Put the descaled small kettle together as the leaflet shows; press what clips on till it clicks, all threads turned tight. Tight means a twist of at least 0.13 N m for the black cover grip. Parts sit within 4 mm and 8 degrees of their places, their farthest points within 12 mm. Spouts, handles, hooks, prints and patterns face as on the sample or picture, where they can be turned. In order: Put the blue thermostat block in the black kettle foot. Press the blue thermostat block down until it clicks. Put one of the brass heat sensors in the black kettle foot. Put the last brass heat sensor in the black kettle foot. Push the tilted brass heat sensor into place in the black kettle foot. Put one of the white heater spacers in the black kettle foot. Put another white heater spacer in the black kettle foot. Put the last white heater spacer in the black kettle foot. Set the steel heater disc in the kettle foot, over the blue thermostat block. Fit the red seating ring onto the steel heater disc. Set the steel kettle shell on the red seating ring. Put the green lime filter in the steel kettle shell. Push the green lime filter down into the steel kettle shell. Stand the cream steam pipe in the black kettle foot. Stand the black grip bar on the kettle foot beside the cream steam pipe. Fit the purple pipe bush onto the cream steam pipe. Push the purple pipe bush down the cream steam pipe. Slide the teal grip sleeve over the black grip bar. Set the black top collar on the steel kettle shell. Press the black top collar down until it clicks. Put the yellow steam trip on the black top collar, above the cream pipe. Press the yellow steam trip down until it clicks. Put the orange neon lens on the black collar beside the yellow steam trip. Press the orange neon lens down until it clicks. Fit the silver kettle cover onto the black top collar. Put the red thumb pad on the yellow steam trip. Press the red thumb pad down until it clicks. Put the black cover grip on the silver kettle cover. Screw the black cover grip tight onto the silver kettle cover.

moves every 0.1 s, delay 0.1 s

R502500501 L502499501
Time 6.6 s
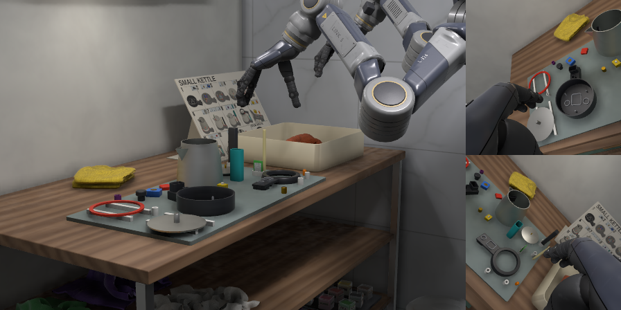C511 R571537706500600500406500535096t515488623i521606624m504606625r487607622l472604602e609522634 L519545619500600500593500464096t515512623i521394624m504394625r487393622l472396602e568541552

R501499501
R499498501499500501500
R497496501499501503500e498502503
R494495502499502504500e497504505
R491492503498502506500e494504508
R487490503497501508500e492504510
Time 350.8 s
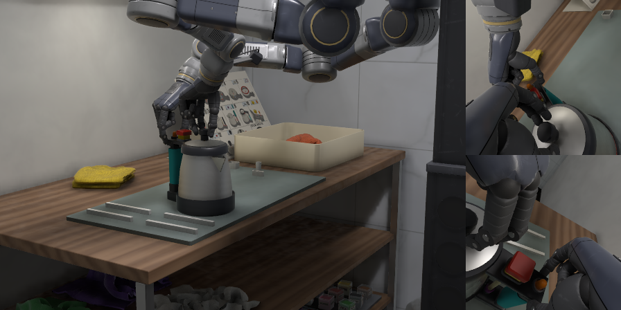C511 R462573665500600501423501436020t516522624i516571625m506545563r490543556l478541551e557528693 L483564641501600500569499427033t515477624i523429626m506429626r490460566l479461560e466493556

L502500501499445500500e510504557
L502500500499459501500e511500544
L501499499499481501500
hold
R501499498
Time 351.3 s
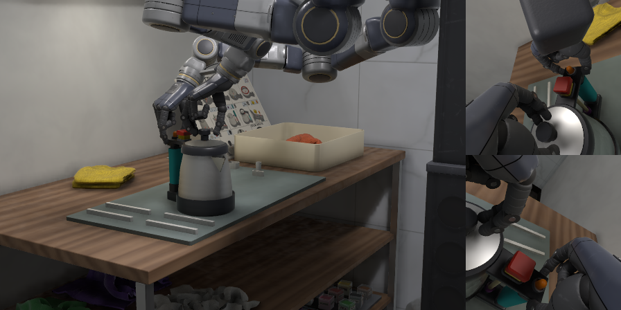C511 R463573665500600500423501436020t516522624i516571625m506545563r490543556l478541551e557528693 L483564641500600500599500487033t515477624i523429626m506429626r490460566l479461560e470494573

L501500499
hold
hold
L502500500
hold
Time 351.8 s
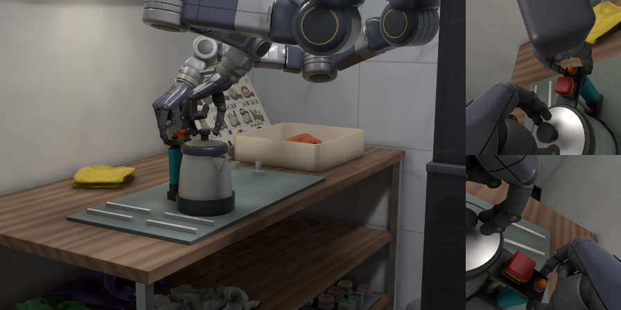C511 R463573665500600501423501436020t516522624i516571625m506545563r490543556l478541551e557528693 L483564641500600500599500487033t515477624i523429626m506429626r490460566l479461560e470494573

hold
Lt500499500i500502500m500502500
L500499498t500495500i500506500m500506500
L500499497
L500499497t500495500i500506500m500506500
L501499498500504500500t500496500i500502500m500501500
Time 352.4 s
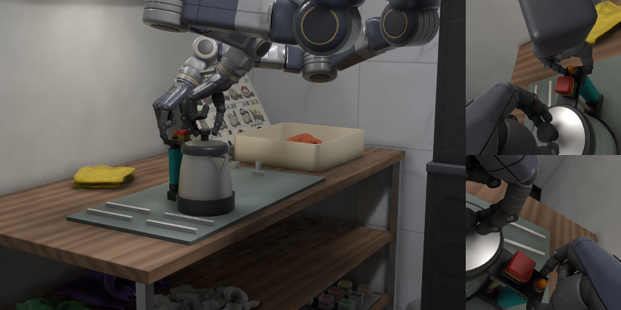C511 R463573665500600501423501436020t516522624i516571625m506545563r490543556l478541551e557528693 L483564641500600500599500487024t515473624i523434626m506433626r490460566l479461560e470494573

L501500499500523500500t500497499i500503499m500502499e495493479
L501501499500543500500t500490497i499507498m500506497r500500498l500500498
L501501497500553500500t501483495i499510497m500509496r500500497e491494446
L500500497501554500500t501481494i499511497m500510496l501500497e495493445
L500500498501546500500t501481494r500500497
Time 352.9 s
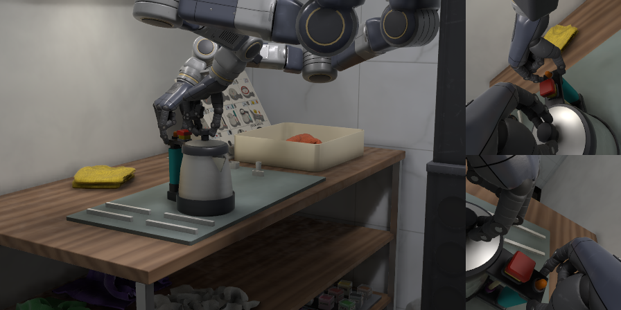C511 R463573665500600501423501436020t516522624i516571625m506545563r490543556l478541551e557528693 L483565640500600499571499430021t516471624i524435626m506435625r491460563l478461558e466490552

L501500499501538500500r500500497l501499497e502489472
L501500499500535500500
Rt501521495 L501500499500533500500r499500497l500500498
L500500500501530499500l500500498
L500500499501528499500r500499497l500500498e497520492
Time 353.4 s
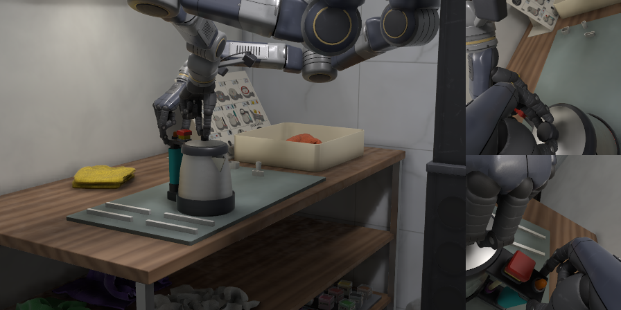C511 R463573665500600500423501436020t516522624i516571625m506545563r490543556l478541551e557528693 L482565640499600500509500400020t515471624i525436626m507435625r490460559l479460554e467488542

L500500499500529500500
L500500500500534501500l500499498e496536502
L500500500501538500500
L501499500501541500500t502482495r499499499
L500500500500547501500e499524534
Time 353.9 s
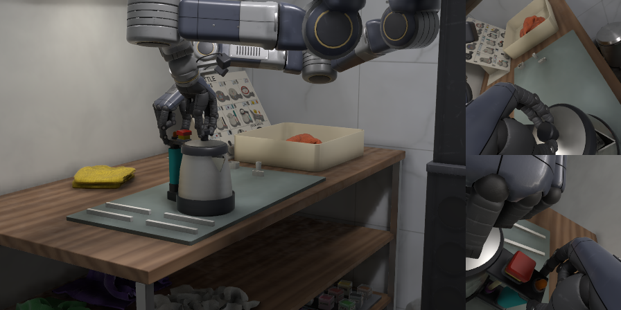C511 R463573665500600501423501436020t516522624i516571625m506545563r490543556l478541551e557529693 L482565640500600501449501414020t515471624i525436626m507435625r490459557l478459551e465506544

L500500500500553501500
L501500500500555501500e505506553
L502500500500555501500t501482494i497511496r500499499l500499500e509498557
L502500500500555501500
L501500499500548500500e516495550
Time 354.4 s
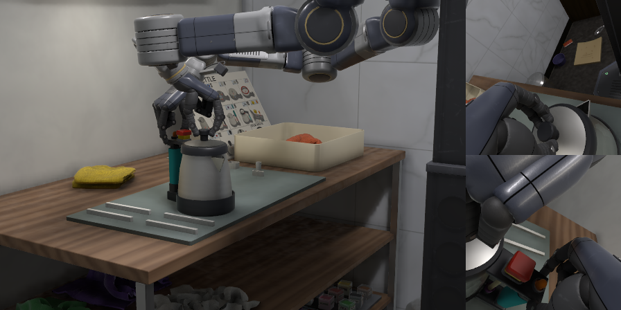C511 R462573665500600501423501436020t516522624i516571625m506545563r490543556l478541551e557528693 L482565641501600501400501496020t516471624i524436625m507435625r490458556l478458551e469509571

L501499499500528500500
hold
hold
hold
hold
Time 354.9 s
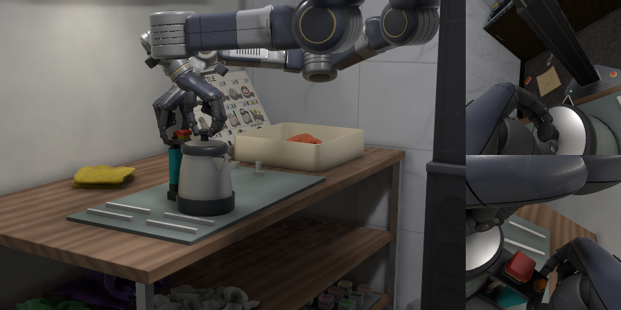C511 R463573665500600501423501436020t516522624i516571625m506545563r490543556l478541551e557528693 L482565641501600501405501530020t516471624i523436625m507436625r490457556l478458551e471508578

hold
L500499498
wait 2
Lt501483495i499510497m499508497
Lt500492498i500505499m500504499
Lt500501500i500499500m501500500
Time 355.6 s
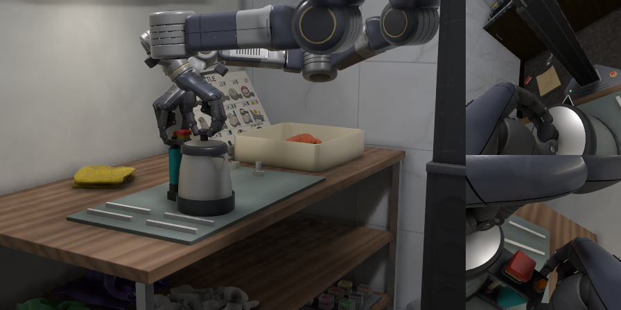C511 R463573665500600501423501436020t516522624i516571625m506545563r490543556l478541551e557528693 L482565641501600501405501530021t516471624i524435625m506435625r490457556l478458551e471508578

Lt500502500i499498500m501498500
Lt500503500i499497500m500497500
Lt500504500i500497500m500497500
Lt500504500i500496500m500496500r500501502l500501501
Lr500502506l501502505
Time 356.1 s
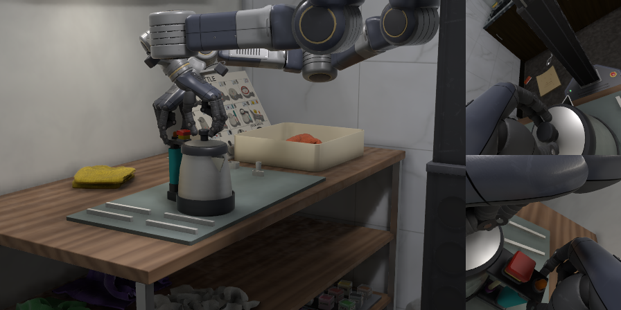C511 R463573665500600501423501436020t516522624i516571625m506545563r490543556l478541551e557528693 L482565641501600501405501530030t515476624i524431626m507431626r490458556l478458551e471508578

Lr500500505l500501503
Lr500501503l501501505
Lr500500502l501501504
Lr500500502
Lr500500502l500500502e501507503
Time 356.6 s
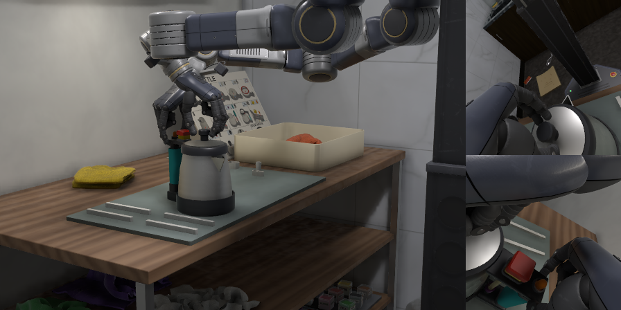C511 R463573665500600501423501436020t516522624i516571625m506545563r490543556l478541551e557528693 L482565641501600501405501530033t515477624i523429626m507429626r490459563l479461558e471508578

Lr500500502e502514502
L501499499500492500500r500500502l500500501
L501499498500470500500r500500502e491508472
L501499498500452500500
Rt500521495i502480495 L500498497500446500500r500501501
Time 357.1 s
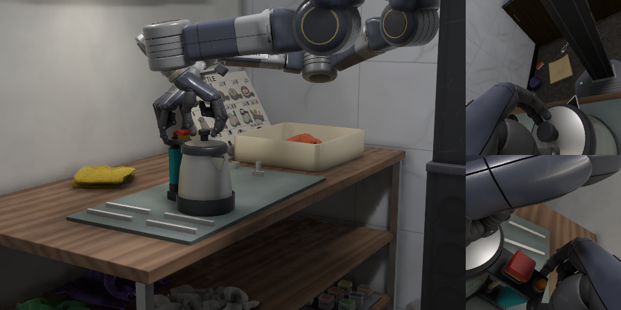C511 R463573665500600500423501436020t516522624i516571625m506545563r490543556l478541551e557528693 L482564641500600501400500491033t515477624i523429626m507429626r490459565l478461559e468514567

L501499498500445500500
L502499499500445500500e497504448
L502498500501447500500
L502498500501453500500e500488465
L502499499501458499500
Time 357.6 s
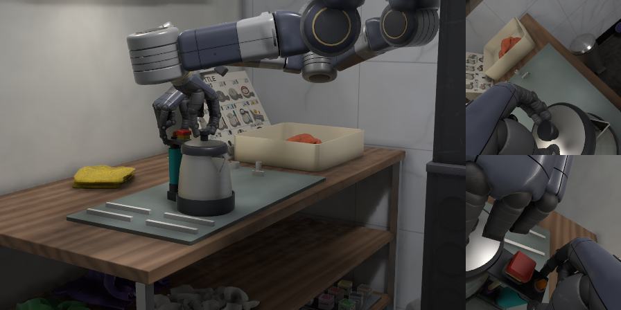C511 R462573665500600501423501436020t515523624i516571625m506545563r490543556l478541551e557528693 L482564640499600500453500412033t515477624i523429626m507429626r490460566l478461560e466514541

L502500499500461499500e500477486
L502500500500464499500e498467497
L502500500500466500500
L502500499499466500500
L502498500500464499500
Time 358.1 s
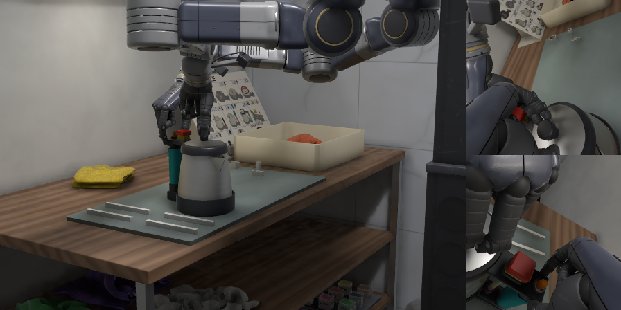C511 R462573665500600501423501436020t515523624i515571625m506545563r490543556l478541551e557528693 L482564640500600499519500402033t515477624i523429626m507429626r490460566l478461560e466500539

L502499501500463499500e498498523
L501499501500459500500
L501500501500452500500e500503545
L502500501500446500500
L501499501499445500500e508507558
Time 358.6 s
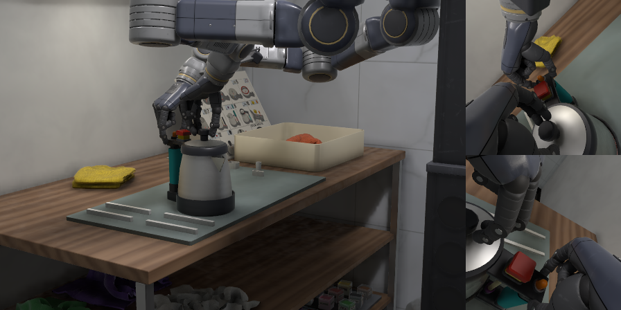C511 R462573665500600501423501436020t515523624i515571625m506545563r490543556l478541551e557528693 L482564640501600500586499448033t515477624i523429626m507429626r490460566l478461560e466501559

L502499500499455500500
L502500499499477500500
L501500498499493500500
hold
L501500499
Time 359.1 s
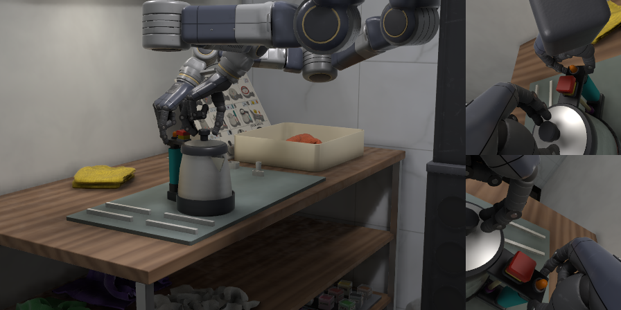C511 R463573665500600501423501436020t515523624i515571625m506545563r490543556l478541551e557528693 L482564640501600500599499487033t515477624i523429626m507429626r490460566l478461560e468504571

Lt500496500i500506500m499506500
hold
L501499500t500496500i500506500m500506500
L501499500t500496500i500501499m500506499
L501500500500511500500m500506499
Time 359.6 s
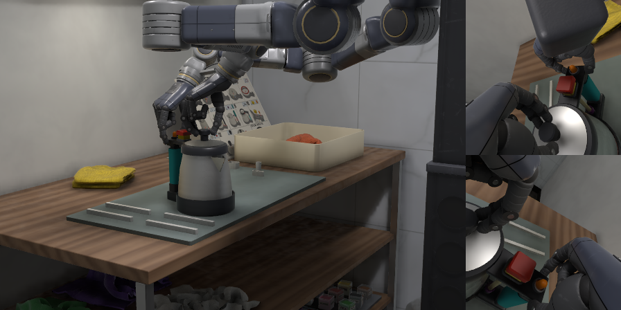C511 R463573665500600501423501436020t515523624i516571626m506545563r490543556l478541551e557528693 L482564641501600499599499487024t516473624i524434626m506435626r490460566l478461560e468504571

L501500500500532500500i500504499m500502499e492492469
L501500498501548500500t500490497i499508498m500503498r500500498l501500498
L501501497501554500500t501485495i499509498m500505497r500500497e493495442
L501500498501552500500t501484495i499509498m500507497r500500497l501500497e498492450
L501500498500545500500t501484495i499511497m500508497r500500497e501487463
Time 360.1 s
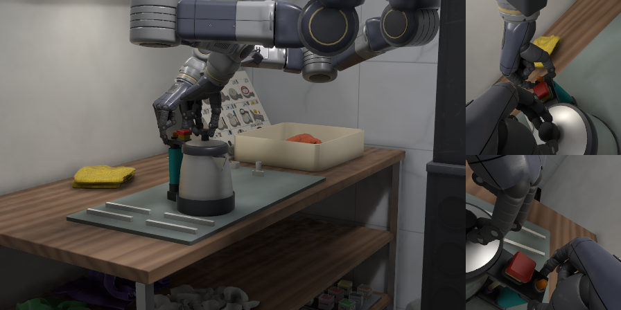C511 R463573665500600501423501436020t515523624i516571626m506545563r490543556l478541551e557528693 L482564640500600499558499419020t516471624i524435625m506437625r490460563l479461557e465499548

L501500499500539500500t501483495r500500497l501500498
L501500499501536500500r500500497l500500498e502496481
L500500499501534500500r500500497l500500498
L500500499500533500500
L500500499500533499500r500499497l500499498
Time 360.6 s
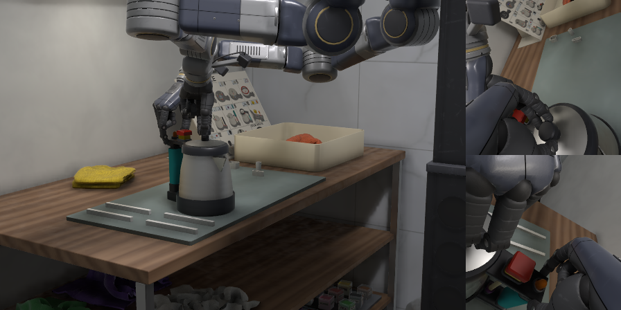C511 R463573665500600500423501436020t515523624i516571626m506545563r490543556l478541551e557528693 L482565640499600500494500400020t516471624i525435625m507436625r490460559l479461554e466499539

L501500499500535499500e499527505
L501500499500537500500
L501500499500541501500i498512497r500499499l500499498e499522523
L501500499500547501500
L501500500500553500500e501509547
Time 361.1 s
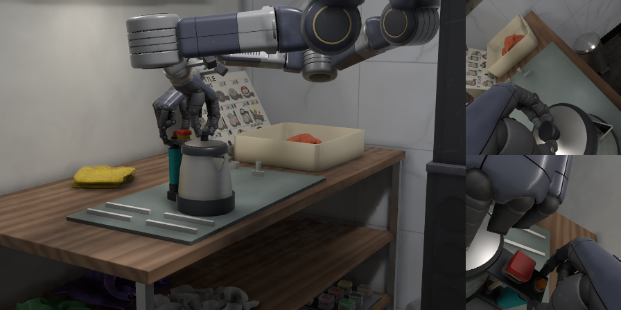C511 R463573665500600501423501436020t516523624i516571626m506545563r490543556l478541551e557528693 L482564641500600501428500431020t515471624i525435625m507436625r490459557l478459551e466512548

L501500499500555500500r499499499l500499500
L501500499501555501500e508495558
L501500499500555501500
L500500499500548501500
L501500499500527500500
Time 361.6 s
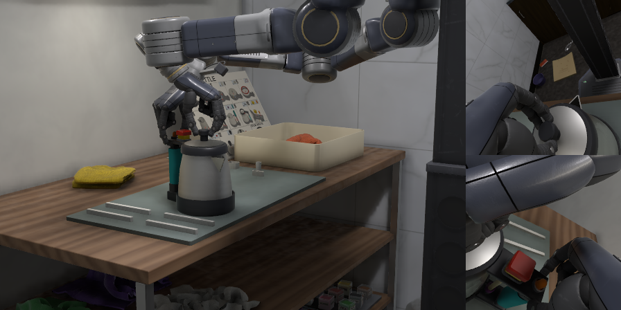C511 R463573665500600501423501436020t516523624i516571626m506545563r490543556l478541551e557529693 L482565641501600501403501523020t515471624i525435625m507437625r490458556l478458551e471510576

L500499498500509501500
hold
hold
hold
Lt502489497i498507498m500505499r500499500
Lt500497500i500502500m500501500r500499500
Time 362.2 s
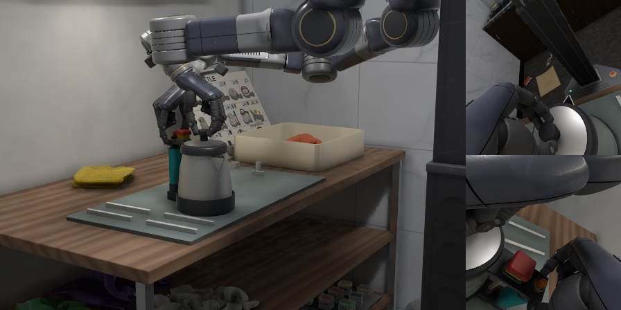C511 R463573665500600501423501436020t516523624i516571626m506545563r490543556l478541551e557529693 L482564641501600501405501531020t515471624i525436625m507437625r490458556l478458551e471510578

Lt500501500i500499500m500499500r500501500
Lt500502500i500498500m500498500r500501500
Lt500503500i500497500m500497500
Lt500504500i500495500m500495500r500500501l500500501
L501500499m500495500r500501502l501502503
Li499497500r500501506l501503504
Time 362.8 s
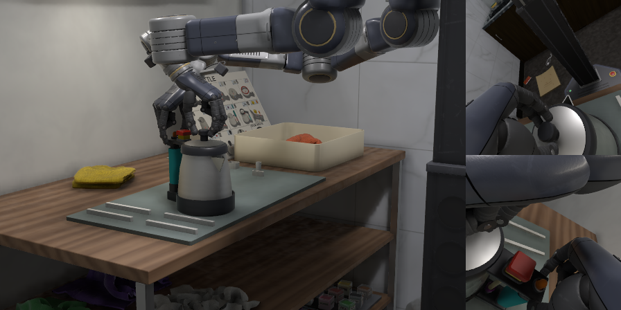C511 R463573665500600501423501436020t515523624i516571626m506545563r490543556l478541551e557529693 L482564641501600501405500531030t515476624i525430626m507431625r490458557l478458552e471510578

Lr500501504l500501504
Lr500500503l500500503
L501499499500493500500r500500502l500500503e498498496
L501499499500472500500r500500502
L501499498500454500500r500500502e487508454
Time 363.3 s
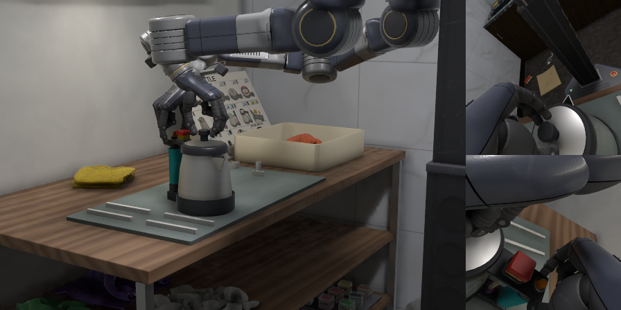C511 R463573665500600500423500436020t515523624i516571626m506545563r490543556l478541551e557529693 L482565641500600501402500521033t515477624i524429626m507429626r490459563l478460557e469510573

L501498497500446499500r500500502l501500501e488507446
L501498498500445499500r500500502l501500501
L502499499500445500500e496499447
L502499499501447500500e498487455
L502498500501453500500e500478465
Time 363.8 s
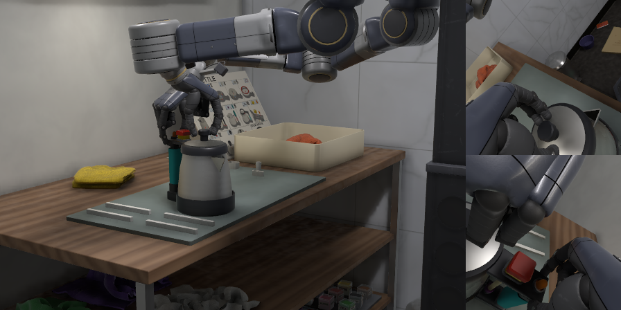C511 R462573665500600501423501436020t515523624i516571626m506545563r490543556l478541551e557529693 L482564640499600500430500429033t515477624i524429626m507429626r490459565l479460559e465509545

L502499500500458500500e501467479
L502499500500462500500
L502500499500466499500e504459501
L502499500501469499500
L503499500500470500500e502482509
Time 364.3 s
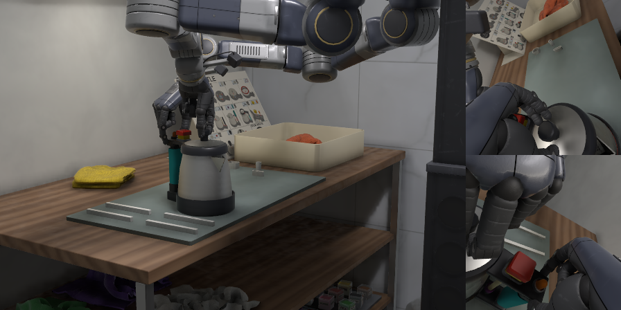C511 R462573665500600501423501436020t515523624i515571626m506545563r490543556l478541551e557529693 L482564640500600500496500400033t515477624i524428626m507429626r490459565l479460559e467488541

L503499500500468500500e497511508
Rt502520495i502479494 L501499500500464500500
L500499500501462500500
L501499501500456500500
L502499502500449500500
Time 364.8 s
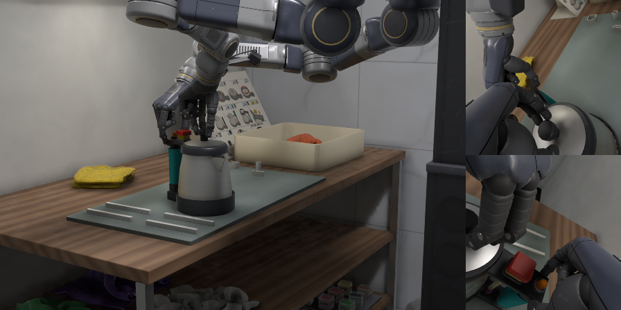C511 R462573665500600501423501436020t515523624i514571625m506545563r490543556l478541551e557528693 L482564640500600500557500418033t515477624i524428626m507429626r490459565l479460559e466493551

L502499502500445500500e506507557
L501500501499446500500
L501499500499463500500
L502500499499485500500
hold
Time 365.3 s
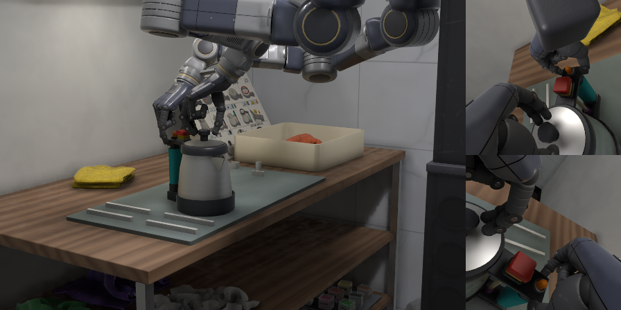C511 R463573665500600500423501436020t515523624i514571625m506545563r490543556l478541551e557528693 L482564641501600500599499487033t515477624i524428626m507429626r490459565l479460559e469497572

hold
Lt500498501i500504500m500503500
Lt500496501i500507500m500506500
L500499499t500495500
Lt500493500i500507500m500506500
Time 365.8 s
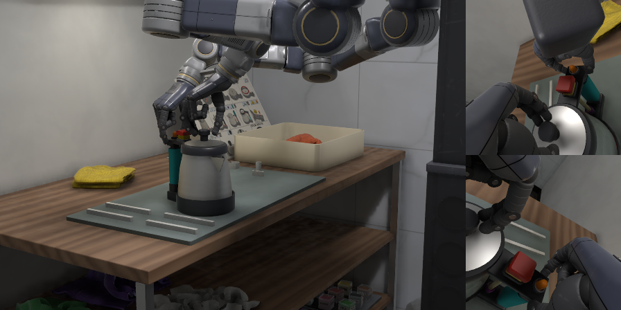C511 R463573665500600501423501436020t515523624i514571625m506545563r490543556l478541551e557528693 L482564641501600499599499487027t515475625i524433626m507433626r490459565l479460559e469497572

Lt500494499i500501499m500506499
Lt500497499i500504499m500502499
Lt501490497i499507498m499505498r500500499l500500499
L501500499t502483494i498511497m499508496r500500497l500500497
Lt502482495i498511497
Lt502482495i498512497m500509497r500500497
L501499499500501500500r500500497l501499498
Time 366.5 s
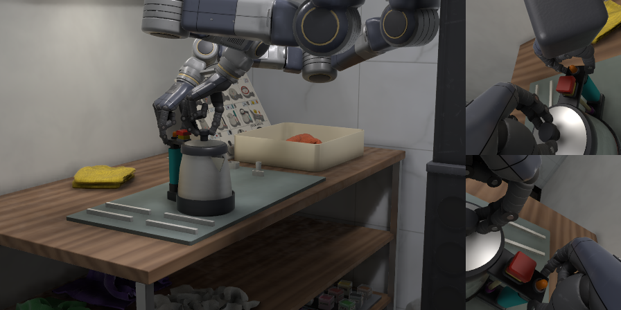C511 R463573665500600501423501436020t515523624i514571625m506545563r490543556l478541551e557528693 L482564641501600499599499487020t515471624i524435626m506436625r490460563l478460556e469497572

L501499499500518500500t502482494l501499498e496493484
L501500499501541500500t502481494i498512496r500500497l501499498
L501500497501552500500l500500498e491492446
L502501497500554500500t502480493i498512496m500509496r500499497l500500498
L502501498500549500500l500500498e499495456
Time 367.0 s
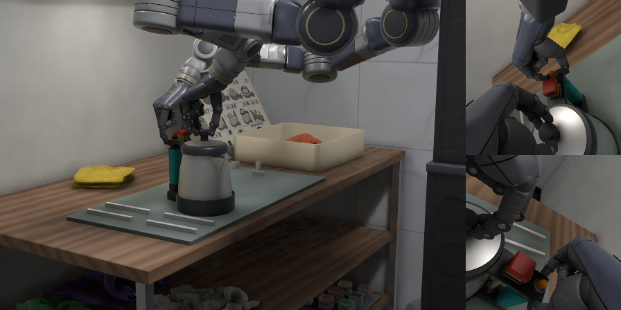C511 R463573665500600500423501436020t515523625i514571625m506545563r490543556l478541551e557528693 L482564640500600499575499433020t515471624i524435626m506436625r490460559l479459553e466494552

L502501499501541500500e502488469
Rt500521494 L502501499501537500500
L501501499500534500500t502481494i498513496r500499499l500499499
L501500499500531499500
L501500499500530499500e498517492
